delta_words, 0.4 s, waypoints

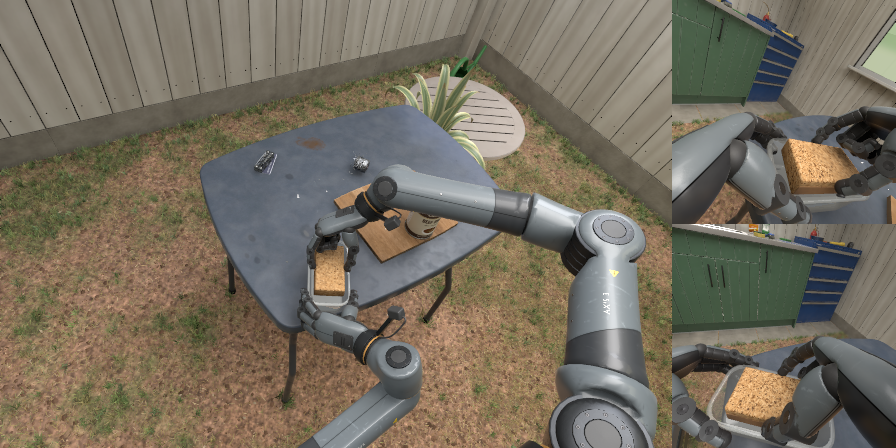R 87 756 458, -2 91 -42, -99 4 13, 38, tips 17 8 124, 27 80 125, 6 45 63, -14 43 57. L 92 786 393, -4 47 88, 99 -7 8, 83, tips 17 3 124, 28 -99 125, 6 -94 125, -17 -92 121. Camera 835, 11 80 59, 99 -13 0

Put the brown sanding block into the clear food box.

R right 0 tipaway 0 open 2t500499500i500501500m500500500r500500500 L right 0 tipaway 0 close 15t501485501i500512502m499504500r500500500
